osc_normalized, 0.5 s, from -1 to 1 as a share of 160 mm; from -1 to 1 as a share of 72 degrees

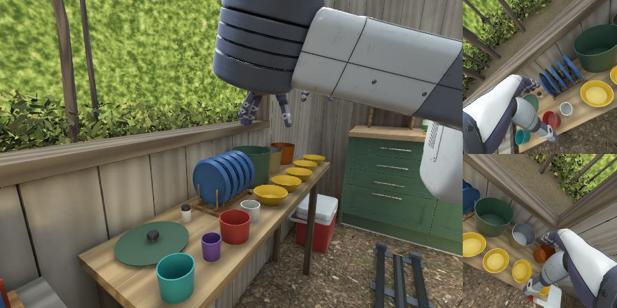R 482 -392 371, 0 -1 -100, 100 0 0, 96, tips 15 -12 123, 21 106 124, 4 106 125, -13 107 122, -28 104 102. L 485 99 307, 0 -1 -100, -100 0 0, 96, tips 15 12 123, 21 -106 124, 4 -106 125, -13 -107 122, -28 -104 102. Base. Camera 227 650 362, 55 -80 -24, -82 -57 0

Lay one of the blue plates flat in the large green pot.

[0.000, 0.000, 0.000, 0.000, 0.000, 0.000, -1.00, 0.000, 0.000, 0.000, 0.000, 0.000, 0.000, 0.000, 0.000, 0.000, 0.000, 0.000, 0.000, 0.000, 0.000, 0.000, 0.000, 0.000, 0.000, 0.000, 0.000, 0.000, -1.00, 0.000, 0.000, 0.000, 0.000, 0.000, 0.000, 0.000, 0.000, 0.000, 0.000, 0.000, 0.000, 0.000, 0.000, 0.000, 0.000, -0.685, 0.000]
